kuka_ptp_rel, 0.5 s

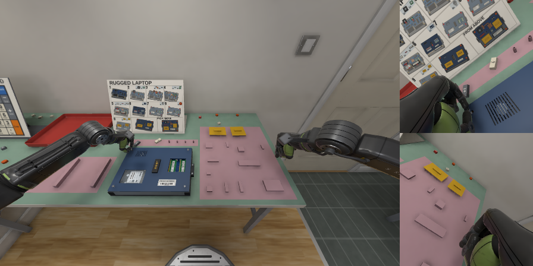R joints 86 79 -85 128 -119 69 -125, 431 -303 909, -1 0 -100, 100 -1 -1, 0, tips 21 44 80, 17 46 124, 6 43 75, -10 41 66, -23 39 59. L joints 51 62 -54 101 52 -64 37, 536 337 827, -1 1 -100, -100 0 1, 0, tips 17 -35 106, 19 -54 109, 7 -44 69, -10 -42 61, -21 -40 55. Torso joints 344. Base. Head 0 42. Camera 105 0 1319, 74 0 -67, 0 -100 0

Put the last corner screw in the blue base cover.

L: PTP_REL {A1 -0.33, A2 -0.05, A3 -0.09, A4 -0.15, A5 -0.25, A6 0.39, A7 0.06}
L: GRIP(0.6)
